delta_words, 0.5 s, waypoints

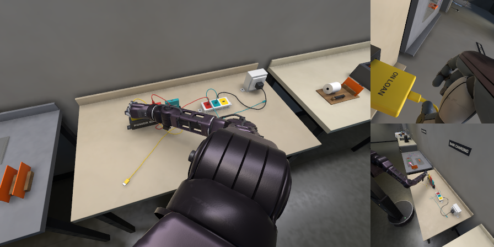R -218 566 519, -43 34 84, -90 -9 -42, 14, tips 14 21 90, 14 58 91, 6 37 62, -8 34 52, -18 33 47. Base. Head -61 53. Camera 717, 0 80 60, 100 0 0

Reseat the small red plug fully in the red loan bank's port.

R right 19 up 33 near 39 tipaway 2 tipright 3 close 1t500500500i500499500m500500501r500500503l501500501 B500500500 E501500
